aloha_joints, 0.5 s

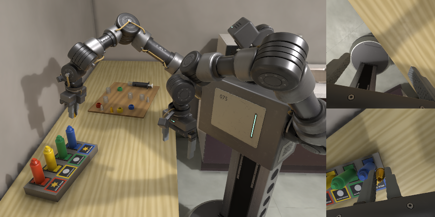R joints -39 141 24 88 -66 26 6, 546 -521 179, 10 -19 -98, -88 -47 1, 17. L joints 138 -5 -105 105 -56 41 -154, 384 -45 214, 0 0 -100, 0 -100 0, 110. Torso joints 622. Base. Camera 868 440 742, -57 -66 -49, -76 65 1
[2.404, -0.086, -1.833, 1.836, -0.986, 0.707, -2.686, 1.00, -0.674, 2.458, 0.423, 1.537, -1.152, 0.452, 0.102, 0.15, 0.622, 0.000, 0.000, 0.000]

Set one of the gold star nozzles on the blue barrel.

[2.405, -0.084, -1.832, 1.836, -0.986, 0.709, -2.687, 1.00, -0.775, 2.499, 0.533, 1.439, -1.170, 0.450, 0.003, 0.00, 0.621, 0.000, 0.000, 0.000]
